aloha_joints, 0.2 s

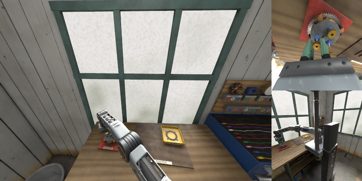R joints -42 70 35 0 75 -169, 535 432 111, 0 0 -100, 52 -85 0, 23. Torso joints 574. Base. Camera 31 170 771, 89 3 -46, 4 -100 0
[-0.738, 1.221, 0.611, 0.000, 1.303, -2.953, 0.24, 0.574, 0.000, 0.000, 0.000]

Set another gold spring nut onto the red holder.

[-0.738, 1.229, 0.616, -0.001, 1.291, -2.952, 0.00, 0.574, 0.000, 0.000, 0.000]
